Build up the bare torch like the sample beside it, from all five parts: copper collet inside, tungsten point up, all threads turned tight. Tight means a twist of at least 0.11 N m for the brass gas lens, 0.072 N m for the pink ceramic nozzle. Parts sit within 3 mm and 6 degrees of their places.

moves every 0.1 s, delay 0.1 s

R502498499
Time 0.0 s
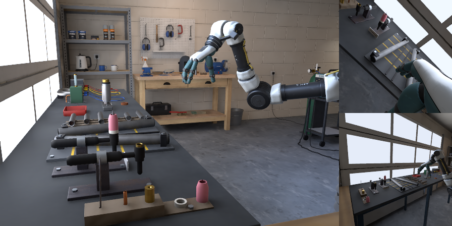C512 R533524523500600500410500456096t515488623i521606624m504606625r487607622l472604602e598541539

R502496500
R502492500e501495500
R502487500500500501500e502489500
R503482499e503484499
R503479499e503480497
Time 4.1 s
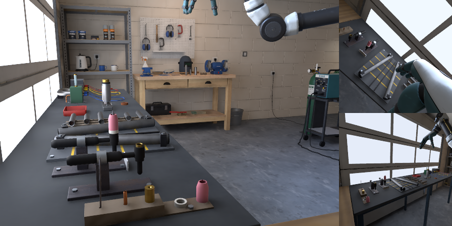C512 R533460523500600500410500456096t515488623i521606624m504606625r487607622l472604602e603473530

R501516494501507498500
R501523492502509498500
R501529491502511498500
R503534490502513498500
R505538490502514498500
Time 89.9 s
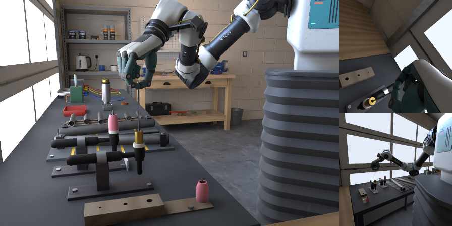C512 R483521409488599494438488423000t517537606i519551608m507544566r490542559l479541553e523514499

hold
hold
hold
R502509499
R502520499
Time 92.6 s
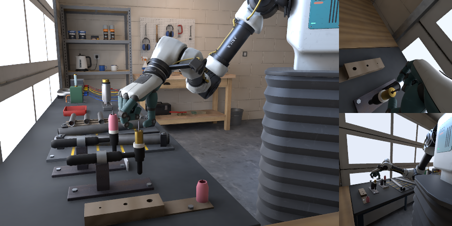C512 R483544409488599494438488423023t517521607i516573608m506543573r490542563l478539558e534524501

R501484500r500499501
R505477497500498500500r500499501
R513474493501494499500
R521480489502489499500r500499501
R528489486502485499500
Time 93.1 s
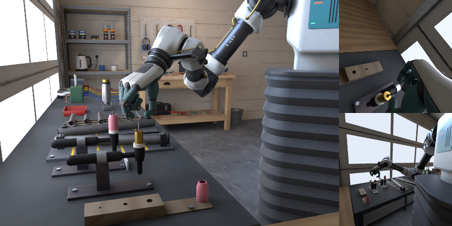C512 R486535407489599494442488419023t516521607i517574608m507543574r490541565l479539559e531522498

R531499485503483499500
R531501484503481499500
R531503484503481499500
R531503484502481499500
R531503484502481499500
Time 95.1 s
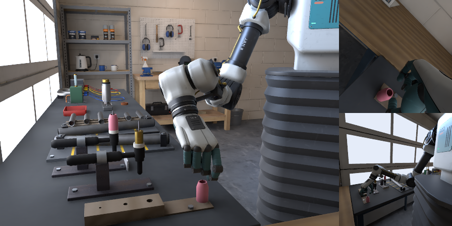C512 R520566390500600500541500409023t516521607i517574608m507543574r490540566l479539559e549530477

hold
R501508502t500501500
R500517502t500503499i500497499m500500499
R501520502t500501500i500499500m499500500
R501515500t500503499i500497499m500500499r500500499
R501508500t500499500i500500501m500500501r499500500
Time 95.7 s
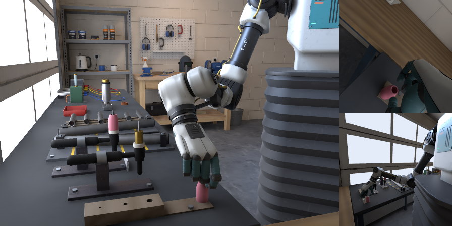C512 R520571391500600500541500409020t516522606i517572607m506543574r490540566l479539559e550531478

hold
Rr500500501
hold
hold
Rt501505501i501495500
hold
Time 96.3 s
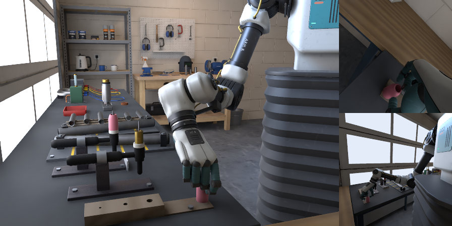C512 R520574391500600500540500409020t517523606i517571608m506543575r490540566l479539559e550531478

Rt501504500i501495500
Ri500495500
Rt500501500i500495500
Rt500502500i500495500
Rt499499499i500499499
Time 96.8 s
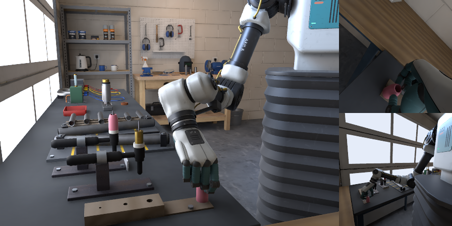C512 R520574391500600500540500409012t517527607i518563609m506543575r490540566l479539559e550531478

Rt500502498i501497498m500500498r500500499l500500499
Rt500505498i501495497m500500497r500500497l500500497
Ri501496498m500500497
R501492500i501494498m500500497r500500497l501501497
R501482501m500500497r500500497l501501498
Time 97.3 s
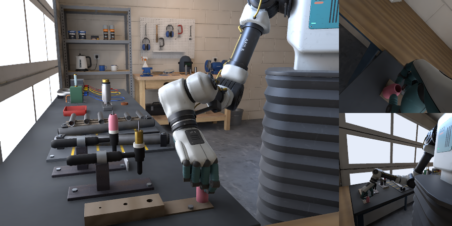C512 R520573391500600500541500409011t517528607i518564608m506543571r490540563l479539556e550531478

R501468500m500500497r500500497l501501498
R501456501
R501448501500498500500i501493497m500500497r500500497l500500498
R502443501500493500500
R501442500500488500500m500500497r500501497l500500498
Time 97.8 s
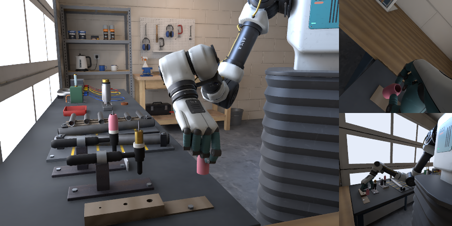C512 R520551391500600500544500410011t517528607i518564609m506543567r490540559l479540553e544528477

R500442500500486500500
R492448505500486500500m500501497l500501499
R478459513500486500500r499501499l500501499
R464474520500486500500
R454487524500485499500
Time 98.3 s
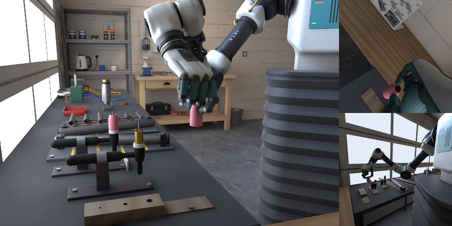C512 R514530394499600499563500422012t517528607i518564609m506544563r490541557l479541551e531519474

R452497526500485499500m500501499r500502499
R452501526500486500500
R455505524500487500500
R461511520500488501500
R473516514500489501500
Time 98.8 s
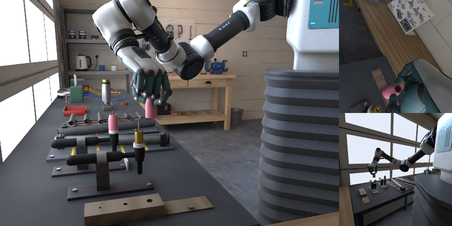C512 R487531407500600499581499442012t517528607i518564609m506545562r490543556l478541551e515503477

R488519507500492501500
R499516502500495500500
hold
R502500501501499501500
hold
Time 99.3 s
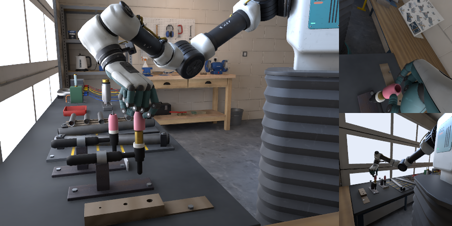C512 R484537409501600499586499449012t517528607i518564609m506545562r490543556l478541551e516503474

hold
R501498500
R501498499
R500499498
R501500499
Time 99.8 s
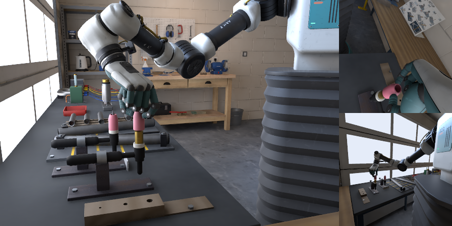C512 R484538409500600500586500449012t517528607i518564609m506545562r490543556l478541551e516503473

R501500500
R501501501
R501503501
R502504501
R502504501
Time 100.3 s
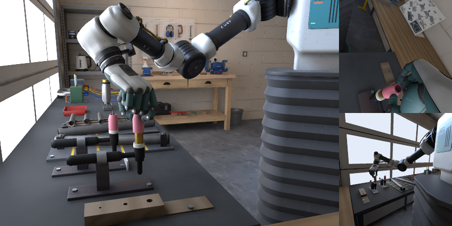C512 R484539408500600500586500449012t517528607i518564609m506545562r490543556l478541551e517503472

R502504501
R502504500
R502504500
R501504501
R501505501
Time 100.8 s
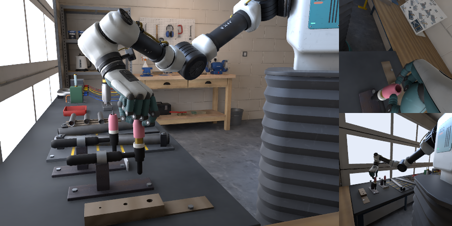C512 R484543408500600500586500449012t517528607i518564609m506545562r490543556l478541551e517504472

R502504500
R502504500
R502504501
R502503501
R501498501
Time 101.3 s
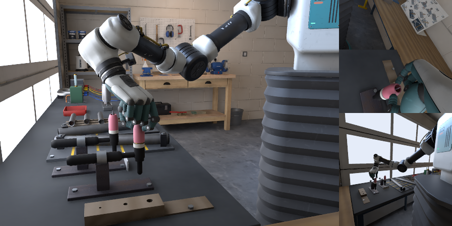C512 R484545408500600500586500449012t518528607i518564608m506545562r490543556l478541551e518505472

R501498500
hold
hold
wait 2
R501498500500511500500
R500498500500524500500t500507497i501491496m500500501
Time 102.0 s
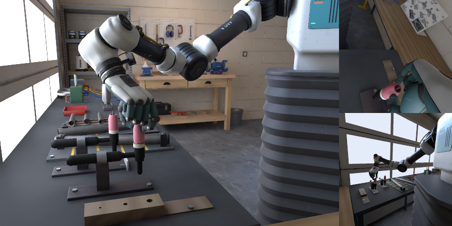C512 R484545408500600500586500448012t518528607i518564608m506545562r490543556l478541551e518505474

R499498501500537500500t501509496i502490495
R499498501499542500500t500509496
R500498501499535500500l500501500
R501498501499524500500
R501498500500518500500
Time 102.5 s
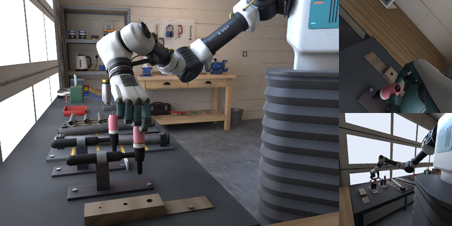C512 R483545409500600499542500409012t518528607i518564609m506545563r490543556l478542551e517508494

R501498500500516500500
R501498500500516500500
R501498501500516500500
R500498501500524500500
R500499501500535500500
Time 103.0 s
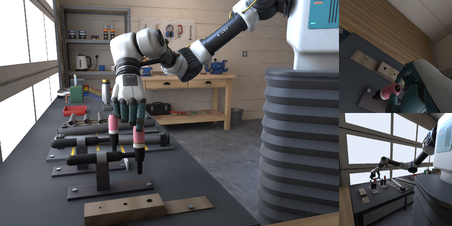C512 R483545409500600500517500401012t518528607i518564609m506545563r490543556l478542551e517508500

R500499502500543500500
R501499502500548500500
R501499502500550500500
R501498502500551500500
R501498502500550500500
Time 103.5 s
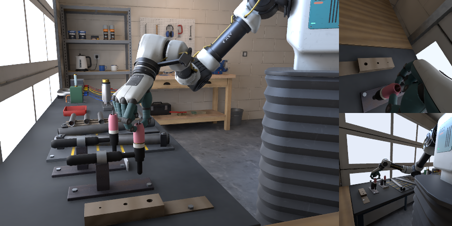C512 R483545410500600499438499421012t518528607i518564609m506545563r490543556l478542551e532522497

R501498502500550500500
R501499502501550500500
R502499502501550500500
R502499502501550500500
R502498501501550500500
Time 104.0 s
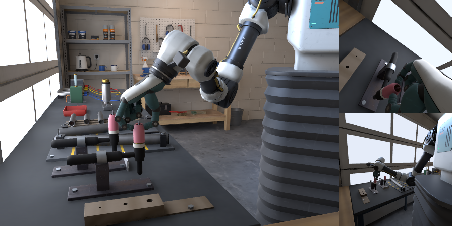C512 R484545410500600499400500498012t518528607i518564608m506545563r490543556l478542551e548529471

R502498501501549500500
R502499501500549500500
R501499500500540500500
R501499501500521500500
hold
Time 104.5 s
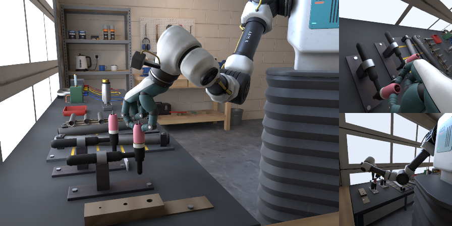C512 R484545410500600500428500569012t518528607i518564608m506545563r490543556l478542551e549521454

hold
R501498501500500500500
hold
hold
hold
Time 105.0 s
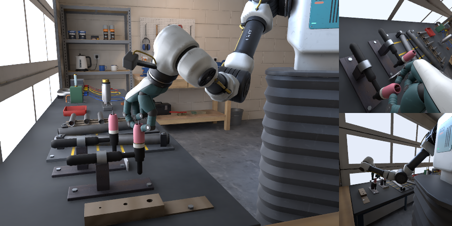C512 R484545410500600500430500571012t518528607i518564608m506545563r490543556l478542551e549521454

R502498501500500500500
hold
hold
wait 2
R501498501500497500500t500504498i500495498
R500498502500491500500t500499500i500501500
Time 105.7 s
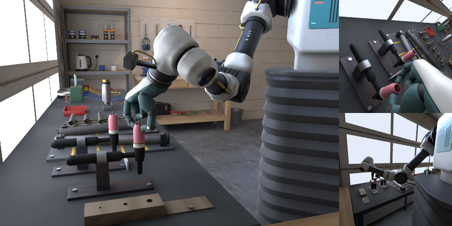C512 R484545410500600500430500571012t518528607i518564608m506545563r490543556l478542551e549521454

R499498502499474500500t500497500i500502500
R499499501499456501500t499495500i500505500
R499499501500446501500t499495501i500506500m500499503r500498502l500499502
R499498501500445501500t499498499i499504499m500499506r500499504l500499503
R499498500499444500500t499501499m500500506r500497505l501498505
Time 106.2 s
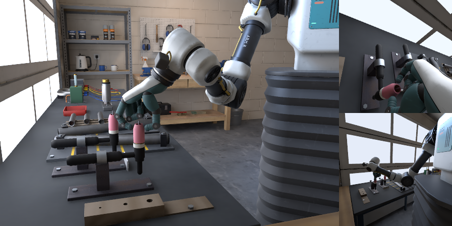C512 R483545411500600500401500516020t518522608i518569608m506545565r490542557l478542552e549528466

R500498498499444500500m500500506r500499506l500499503
R501498498499445501500m500499505r500500504l501498503
R501498498499444501500m500499504r500501503l501499503
R502498498499444500500r500500502
R502497498499444499500r500500502l500500502
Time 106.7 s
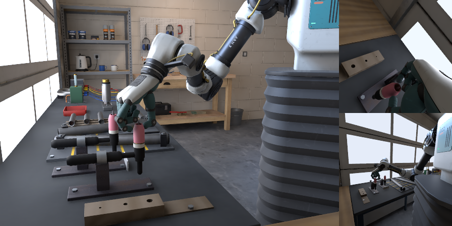C512 R483546410499600500432500426018t517524607i517570608m506544574r490541564l479539558e535525494

R501497498499448499500
R501498498499452499500r500500501l500500501
R501498497499454500500
R501497498499454500500
R501497498500452500500
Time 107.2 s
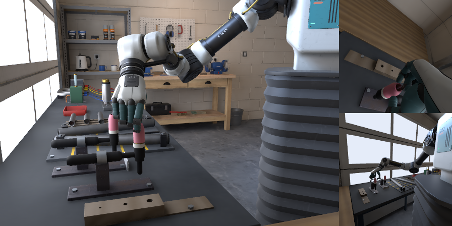C512 R483546409499600500514500401018t517524607i517570608m506544574r490541566l479539559e518509502

R502498499500450500500
R502498499500449500500
R502498499500448500500
R503498499500450500500
R504498500500467500500
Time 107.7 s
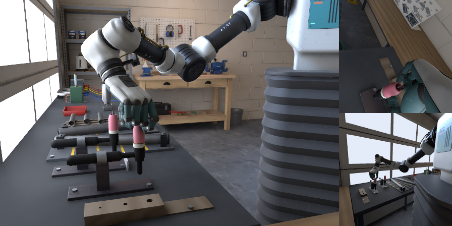C512 R483545409500600499586499448018t517524607i517570608m506544574r490541566l479539559e517506476

R503497501501487501500
R501498503501498501500
hold
hold
Rt500505500i500495500
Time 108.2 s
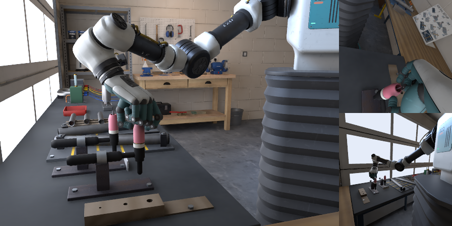C512 R484545409500600499594499467018t517524607i517570608m506544574r490541566l479539559e519502465

R502498499500501501500
R502498500500502501500t501504500i501495500
R502498501500503500500i501495500
R501498502500504500500t500497500i501495500
R501498501500505500500t500499499i500498499
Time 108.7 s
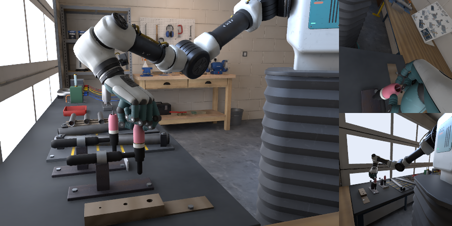C512 R484545408500600499593500464012t517528607i518564608m506544574r490541566l479539559e519503466

R501499502500510500500t500504498i500495497m500500498r500500498l500500498
R500499502500518500500t501508497i501492496m500500497r500500497l501500497
R500499502500533500500t501508497i502492496m500500497
R500499502500545500500t501509497i502489496m500500497r500500497l501501497
R500499503500551500500i502489495m500500497r500500497
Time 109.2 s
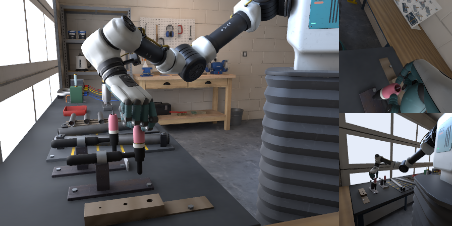C512 R483545409500600500575500433011t518528606i518565608m506544571r490541563l479539557e517506476

R500499503500551499500m500500497l500500498
R501499502499549500500m500500497r500500497l500500498
R501499502499547500500
R502499502500547500500m500500497r500501497l500501498
R502499502500548500500
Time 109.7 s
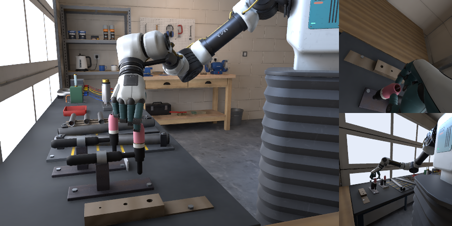C512 R483545409500600500498500400011t518528607i518565608m506544566r490541559l479540553e518509502

R502499502500549500500
R502499502500551500500m500501498r499501498l500501499
R502499501500554500500
R502499501500554500500
R502499501500554500500
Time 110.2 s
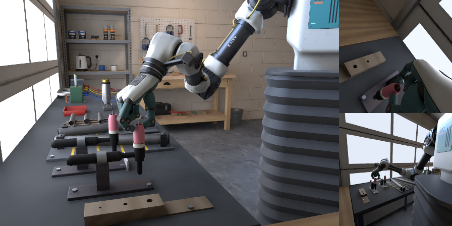C512 R483545410501600499421500439012t518528607i518564608m506545563r490542556l478541551e533524496

R502499501501553500500
R502499501501554500500
R502499500501554500500
R502499500501553500500
R502499499501553500500
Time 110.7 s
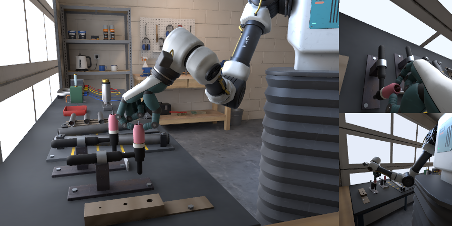C512 R484545410501600498404501528012t518528607i518564608m506545563r490542556l478541551e549528468

R502499499501544500500
R501499500501525500500
R501499500501508500500
hold
hold
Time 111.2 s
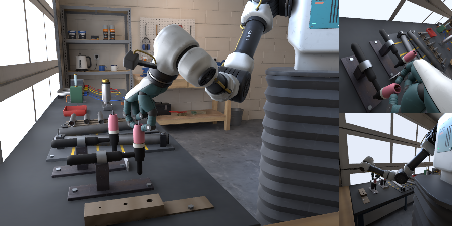C512 R484545410500600499429500570012t517528607i518564608m506545563r490542556l478541551e549521454

R501499500500498500500t500505498i501494498
R501499500500492500500t500501500i500499500
R500499500500475500500t500498500i500502500
R500500501500457500500t500495500i500504500
R500499502500447501500t499494501i499505500
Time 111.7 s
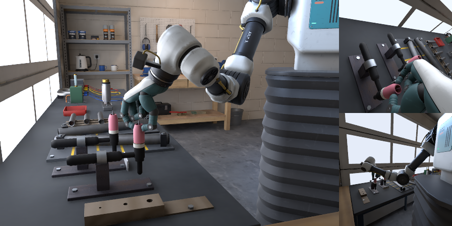C512 R484545410501600499415501552013t517527607i517565608m506545563r490542556l478541551e549523457

R500498502500444501500t499497500i499505500m500500502r500499501l500499501
R500497500500444501500t500500499i500502499m500499506r500497503l500499504
R501498499499444501500m500500506r500499506l500499503
R501498499499445500500m500500506r500500505l501499506
R501498499500445500500m500500505r500499503
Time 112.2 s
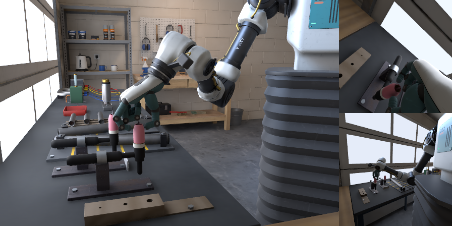C512 R483546410500600500409500458019t517523606i517570608m506544569r490540561l478540555e543529483

R501498499500445500500m500499504r500500502l501499504
R501498499499446499500r500500502
R501498499499449499500m500500501r500500502
R500498498499453499500m500500501r500500502
R500497498499454499500
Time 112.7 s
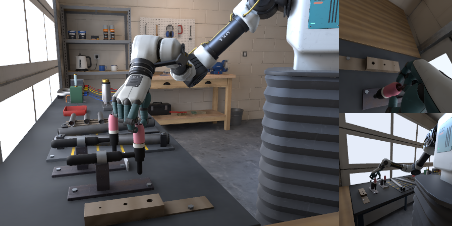C512 R483546410499600500481500402018t517523606i517570608m506543574r490540565l479539559e523513504

R500497498499455500500
R501498498500454500500
R502499498500451500500
R502498499500448500500
R502498499500447500500
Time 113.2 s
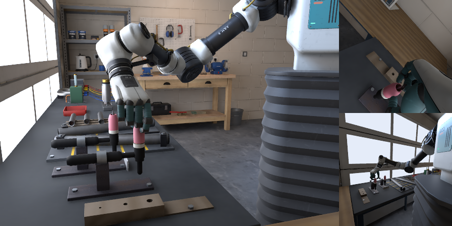C512 R483546409500600499567500426018t517523606i517570608m506543574r490540566l479539560e517507484

R502498499500449501500
R503497499500465500500
R503497501
hold
R501498503501500501500
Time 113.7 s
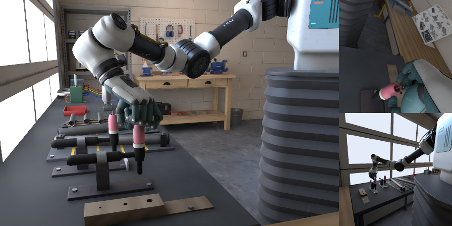C512 R484545408501600499594499467018t517523606i517570608m506543574r490540566l479539560e519502465

hold
hold
R502499500500501500500t500505500i500495500
hold
R501498501500502500500t501504500i501495500
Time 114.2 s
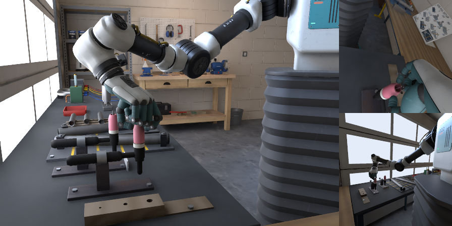C512 R484546408500600499594499466015t517526606i517567608m506543574r490540566l479539560e519502465

R501497501500503500500t501502500i501495500
R502498501500504500500t500497500i500499500
R502498501500505501500t500501499i500497499m500500499l500500499
R501498502500510501500t501505498i501494497m500500497r500500497l500500497
R500498502500518500500t501508497i502492496l501500497
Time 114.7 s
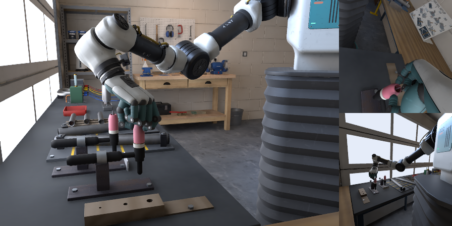C512 R484545409500600500591500458012t517527606i518564608m506543573r490540565l478539558e518504469

R500499502500533500500m500500497r500500497
R500499502500545500500t501509496i502489495m500500497r500500497l501501497
R500499503499551500500m500500497
R500499503499551499500m500500497r500500497
R501499502500550499500m500500497r500501497l500500498
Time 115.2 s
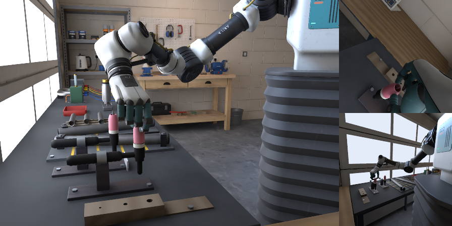C512 R483545409500600500539500408011t517528606i518565608m506543568r490540560l479540554e517508495

R501499502500548500500
R501499502500546500500m500500497r500501498l500501498
R502499502499548500500
R502499502500550500500
R502499502500551500500m500501498r500501499l500501499
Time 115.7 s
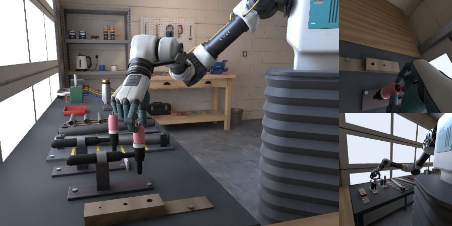C512 R483545410501600499465500406011t517529606i518565608m506544564r490541557l479541552e522513504

R502499502500553500500
R502499501501554501500
R502499501501554500500m500501500r499501499
R502499501501554500500
R502499501501553500500
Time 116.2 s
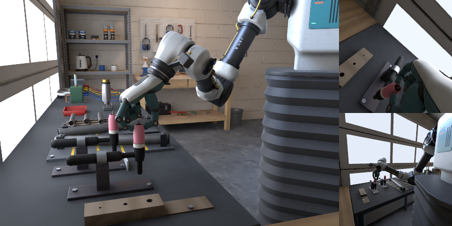C512 R484545410501600499404500473012t518528607i518565608m506545563r490542556l478542551e542529485

R503499500501553500500
R503499500501554500500
R502499500501553500500
R502499500501543500500
R501499500500524500500
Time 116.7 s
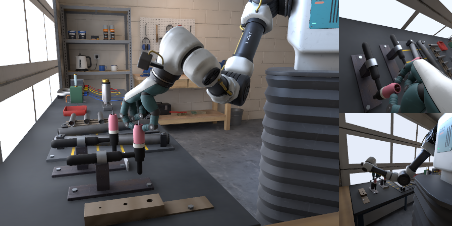C512 R484545410500600499421500561012t517528607i518564608m506545563r490542556l478542551e550524459

hold
hold
hold
R501498501500500500500
hold
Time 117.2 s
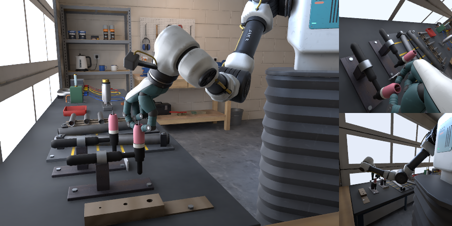C512 R484545410500600499430500571012t517528607i518564608m506545563r490542556l478542551e549521454

hold
hold
R501498501500500500500
hold
hold
hold
